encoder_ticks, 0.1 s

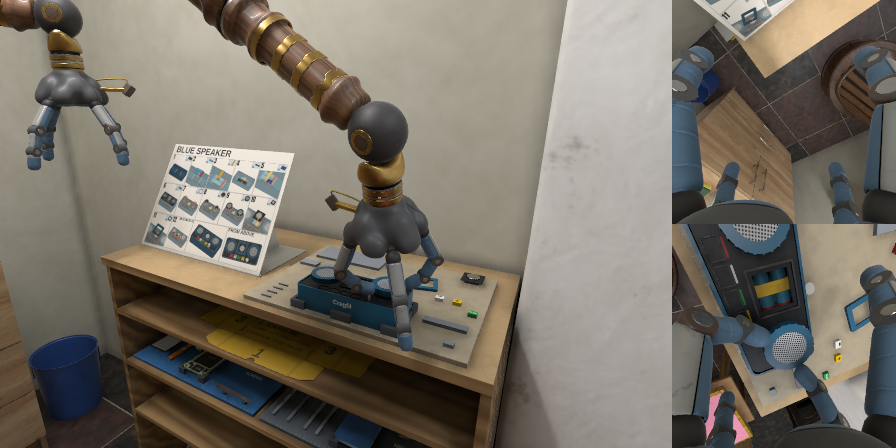R joints -27 104 125 128 123 56 137, 560 -417 71, 30 -6 -95, 33 -93 16, 49, tips 0 -35 167, 116 0 177, -2 34 166, -121 0 175. L joints 61 99 -91 116 -83 85 -35, 610 297 262, 0 0 -100, 0 -100 0, 195, tips 0 110 179, 110 0 179, 0 -110 179, -110 0 179. Torso joints 411. Camera -52 -509 373, 91 29 -29, 30 -95 1
1742,3228,3474,3501,3445,2682,3604,49,0,-35,167,116,0,177,-2,34,166,-121,0,175,2740,3170,1014,3366,1106,3020,1646,195,0,110,179,110,0,179,0,-110,179,-110,0,179,411

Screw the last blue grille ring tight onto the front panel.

1740,3226,3475,3501,3447,2679,3604,35,0,-28,163,116,0,177,-1,22,159,-121,0,176,2740,3170,1014,3366,1106,3020,1646,195,0,110,179,110,0,179,0,-110,179,-110,0,179,411
